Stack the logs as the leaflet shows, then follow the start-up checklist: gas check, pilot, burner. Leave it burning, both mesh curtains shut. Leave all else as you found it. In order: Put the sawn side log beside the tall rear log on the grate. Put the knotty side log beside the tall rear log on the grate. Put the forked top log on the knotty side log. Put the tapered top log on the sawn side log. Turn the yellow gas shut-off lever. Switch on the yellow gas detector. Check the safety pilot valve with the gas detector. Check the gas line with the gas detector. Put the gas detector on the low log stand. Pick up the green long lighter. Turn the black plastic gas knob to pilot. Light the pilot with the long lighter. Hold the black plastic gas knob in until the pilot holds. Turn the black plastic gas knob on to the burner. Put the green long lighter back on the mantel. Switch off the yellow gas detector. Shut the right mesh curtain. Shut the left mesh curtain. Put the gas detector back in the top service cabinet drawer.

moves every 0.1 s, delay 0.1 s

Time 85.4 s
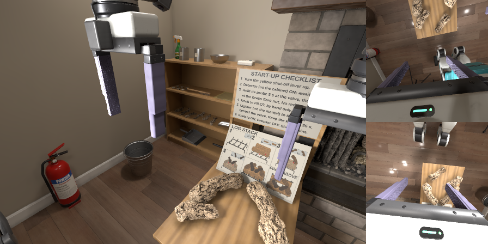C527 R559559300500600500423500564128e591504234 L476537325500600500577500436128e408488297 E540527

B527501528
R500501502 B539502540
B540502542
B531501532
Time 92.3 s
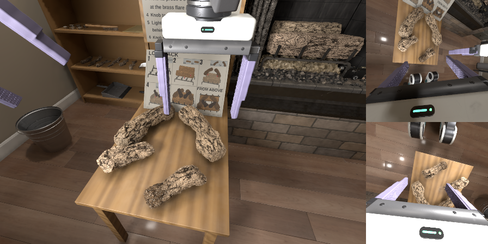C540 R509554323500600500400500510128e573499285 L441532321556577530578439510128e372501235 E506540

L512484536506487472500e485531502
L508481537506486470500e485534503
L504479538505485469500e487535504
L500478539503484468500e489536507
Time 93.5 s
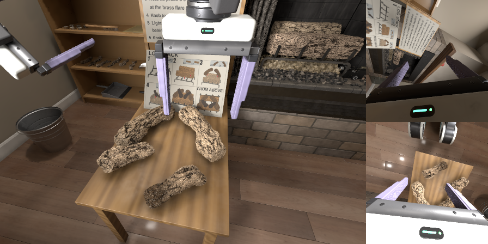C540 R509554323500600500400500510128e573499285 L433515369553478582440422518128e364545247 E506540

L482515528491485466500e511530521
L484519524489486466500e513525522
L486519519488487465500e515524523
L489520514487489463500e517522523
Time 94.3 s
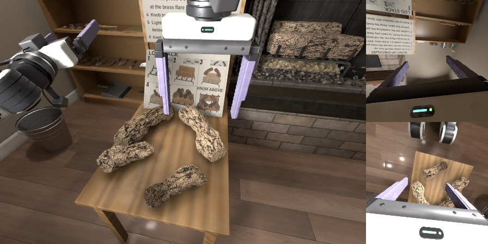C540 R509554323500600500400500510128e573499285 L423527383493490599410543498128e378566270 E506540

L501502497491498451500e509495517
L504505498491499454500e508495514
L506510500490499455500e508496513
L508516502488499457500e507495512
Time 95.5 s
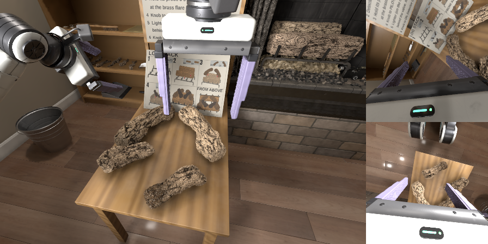C540 R509554323500600500400500510128e573499285 L440559385515559580556561444128e389564285 E506540

L524534494480494479500e510502508
L522528493482494482500e509502507
L519524493484495485500e508502506
L516519493486496488500e507501505
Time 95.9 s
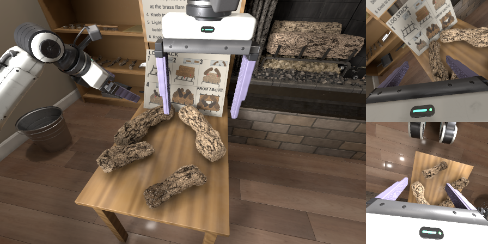C540 R509554323500600500400500510128e573499285 L450573382529573562575523438128e393565288 E506540

L514515493488496490500e506501504
L511510495491497492500e505501503
L507507497494498495500e503500502
L503504498497499498500
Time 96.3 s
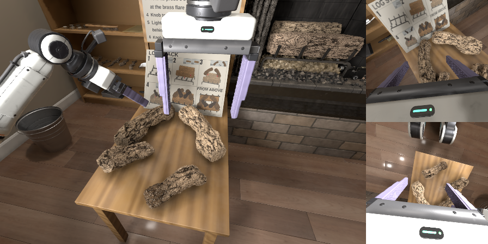C540 R509554323500600500400500510128e573499285 L455579380537577552580502440128e396565290 E506540

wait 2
L500500500
hold
R498501498499501501500
R495502496498503503500
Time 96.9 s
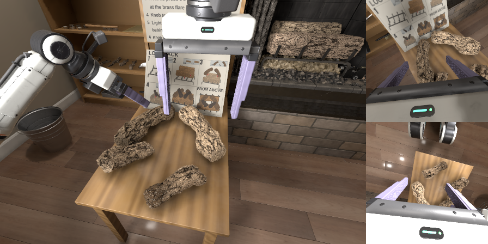C540 R509554323500600500400500510128e573499285 L456580379537578551580500440128e396565290 E506540

R493503493497505505500
R490503490495506506500
R487503488493508508500
R484502486491510510500e507505501
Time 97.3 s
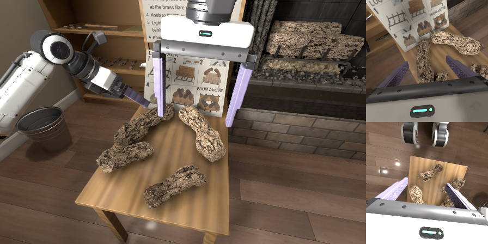C540 R505555319492599494402493518128e574501286 L456580379537578551580500440128e396565290 E506540

R482502483489512511500e509505501
R479499480487515512500e510508502
R477496478484517512500e511511502
R476493476481518513500e512512503
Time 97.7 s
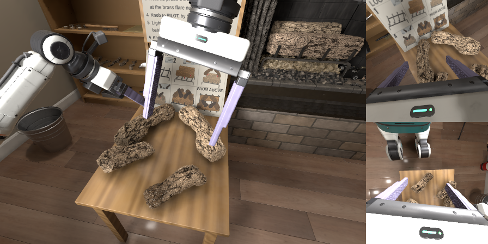C540 R497555311473594480410482540128e578504286 L456580379537578551580500440128e396565290 E506540

R475488476478520513500e515514502
R475483476474522513500e515515502
R476477478471523512500
R478471480467523511500
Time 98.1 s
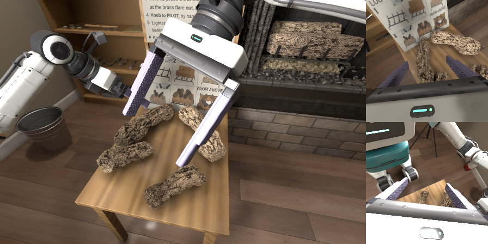C540 R484548299443573461435490575128e586511287 L456580379537578551580500440128e396565290 E506540

R479465483463523511500
R483460488459523510500
R487455495455523508500
R492453502451521507500
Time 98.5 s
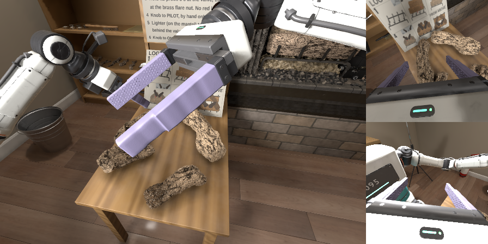C540 R477533294422540452461528588128e592517287 L456580379537578551580500440128e396566290 E506540

R497452510447519506500
R503453519443517506500
R509456527440514506500
R514462536438511506500
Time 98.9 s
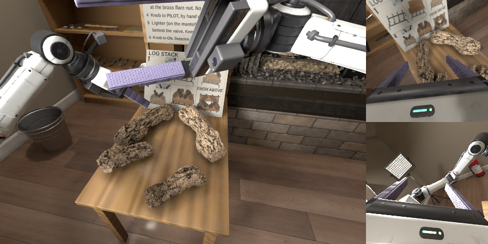C540 R477512300407495462477585547128e600526285 L456580379537578551580500440128e396566290 E506540

R518470545435509507500
R521479555432508508500
R523492565431508509500e514522490
R521508570434509509500e510525492
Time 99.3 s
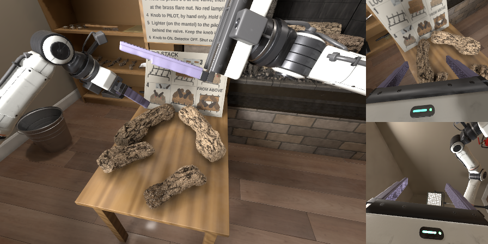C540 R485501322407464499468584457128e608535280 L456580379537578551580500440128e396565290 E506540

R517522568442511508500
R511530562454513505500
R507535556464514500500
R505537550472516496500
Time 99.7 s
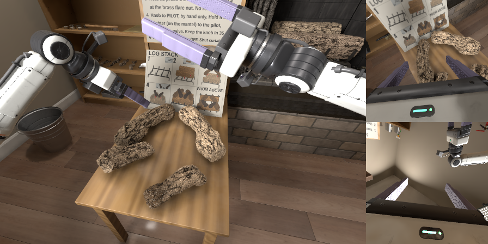C540 R491511350414472543450525417128e610543278 L456580379537578551580500440128e396565290 E506540

R505536544477516493500
R507537540481516491500
R509536535483516490500
R511537530483515490500e481511511
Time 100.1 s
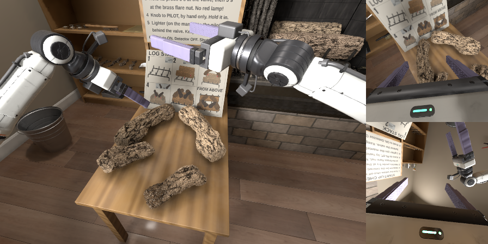C540 R494527369426500567433504426128e604548282 L456580379537578551580500440128e396565290 E506540

R513536523484514490500e481512510
R515538517484514490500e482509509
R516536512484513490500e483507508
R516537507483511490500e482507508
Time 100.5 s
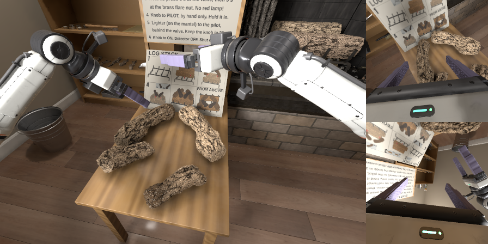C540 R500543378443527578419499441128e597552286 L456580379537578551580500440128e396565290 E506540

R516536502483510491500e483507507
R516534498484510492500e484507506
R516531494484509492500e484507505
R515529490485508492500e486506504
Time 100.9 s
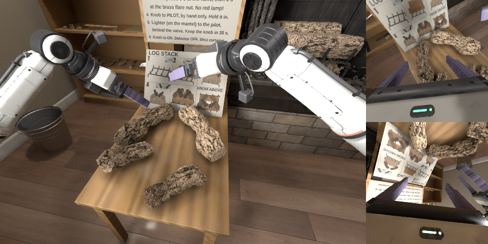C540 R507558379460553575411497455128e590555289 L456580379537578551580500440128e396565290 E506540

R513527488486507493500e486505504
R513524487486506494500e488505503
R512521486487505494500e488504503
R510518486488504494500e488504503
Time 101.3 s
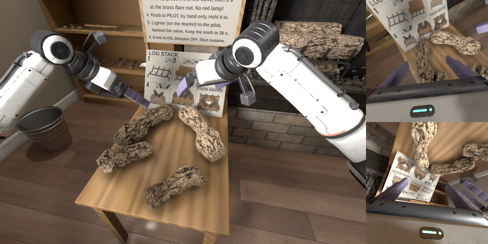C540 R513570373473572565407497464128e584558291 L456580379537578551580500440128e396565290 E506540

R509516486489504495500e490504502
R508513486491503496500e493503501
R507511488492503496500e493502501
R505509490493502497500e493502501
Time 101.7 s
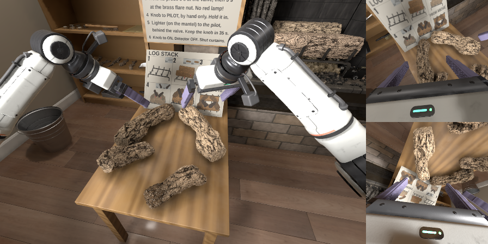C540 R517576367482582554405499470128e580560291 L456580379537578551580500440128e396565290 E506540

R504507492495501497500e495502501
R504504494497501498500e497501501
R502502497498501499500
hold
